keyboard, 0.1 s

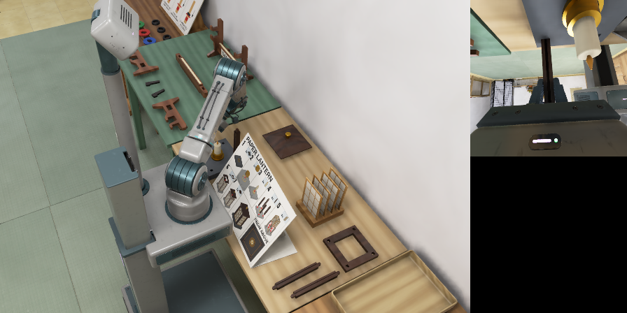R -115 1361 1360, -70 60 -39, 49 0 -87, 19. Base. Camera 1498, 2 74 67, 100 -2 0

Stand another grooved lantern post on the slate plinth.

> f2 x19
